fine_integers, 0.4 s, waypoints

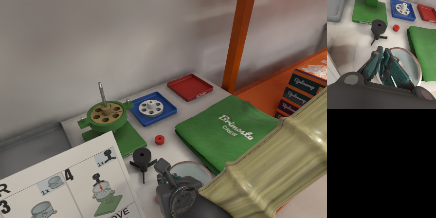R 574 -12 91, 71 -7 -70, -9 -100 1, 5. Base. Camera 314 109 558, 71 -32 -63, -43 -90 -2
57372,-1152,9079,28474,-1259,12055,535,0,0,0

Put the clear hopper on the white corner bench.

57382,-1174,8664,28509,-1247,11928,2935,5,2,1
